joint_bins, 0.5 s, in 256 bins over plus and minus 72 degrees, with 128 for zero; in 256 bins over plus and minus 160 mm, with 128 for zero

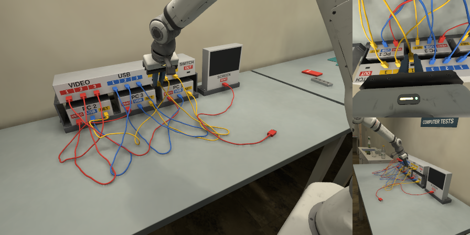R joints -1 25 96 -17 31 29, 707 -18 147, 48 -14 -87, 28 96 0, 13. Torso joints 404. Camera 141 381 412, 65 -55 -53, -67 -74 -5

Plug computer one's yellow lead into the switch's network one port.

129 133 121 130 131 125 0 128
